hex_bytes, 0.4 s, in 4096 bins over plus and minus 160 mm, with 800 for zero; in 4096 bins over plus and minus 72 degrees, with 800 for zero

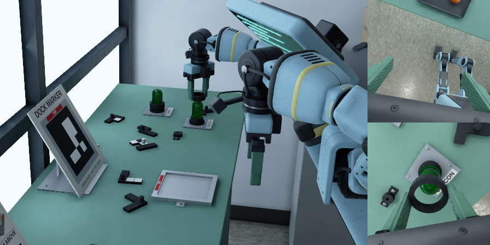R 76 732 2107, 0 100 0, 77 0 64, 57. L 159 529 1101, 0 100 0, 6 0 100, 110. Base. Camera 849, 1 37 93, 100 -3 0

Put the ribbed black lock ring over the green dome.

81081F81F80080080093B800800800800800800000800800800
